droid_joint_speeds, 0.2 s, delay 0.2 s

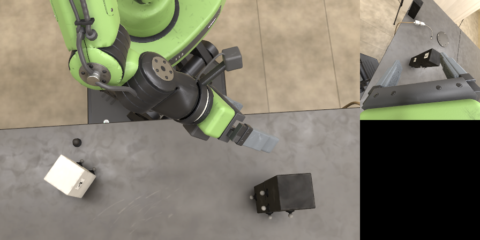R joints 82 16 36 139 -38 15 61, 348 -78 339, 61 40 -68, 78 -22 58, 94. Torso joints 252. Camera 368 -266 1037, -16 16 -97, 75 66 -1

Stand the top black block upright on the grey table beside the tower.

[-0.85, -0.21, 0.35, -0.03, 1.26, -0.28, 0.03, 0.00, 0.000]
